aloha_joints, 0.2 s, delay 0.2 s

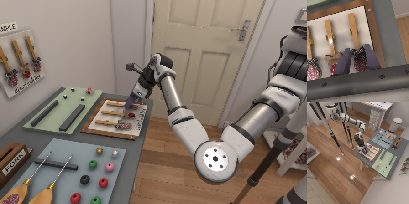R joints -73 61 83 123 142 94 -59, 750 123 35, 51 20 -84, 37 -93 0, 31. Torso joints 600. Base. Camera 387 598 452, 38 -73 -57, -86 -50 7
[-1.272, 1.067, 1.454, 2.139, 2.478, 1.645, -1.032, 0.28, 0.600, 0.000, 0.000, 0.000]

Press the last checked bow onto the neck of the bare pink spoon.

[-1.276, 1.059, 1.469, 2.134, 2.490, 1.633, -1.032, 0.43, 0.600, 0.000, 0.000, 0.000]
